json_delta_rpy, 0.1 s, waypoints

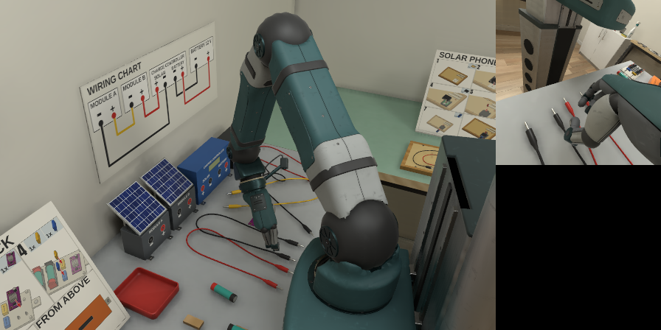R 222 -267 56, -29 -9 -95, -25 97 -2, 14, tips 17 27 106, 17 67 108, 7 43 74. Base. Camera 110 553 811, 18 -82 -54, -98 -22 0

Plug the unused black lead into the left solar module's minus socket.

{"arm": {"position": {"x": -1.1, "y": 0.0, "z": -23.2}, "rotation": {"roll": 1.6, "pitch": -0.9, "yaw": 1.9}, "grip": 0.15, "thumb": {"thumb_x": 0.1, "thumb_y": -0.5, "thumb_z": 0.4}, "index": {"index_x": -0.3, "index_y": 0.6, "index_z": 0.1}, "middle": {"middle_x": 0.0, "middle_y": 0.4, "middle_z": -1.6}}}
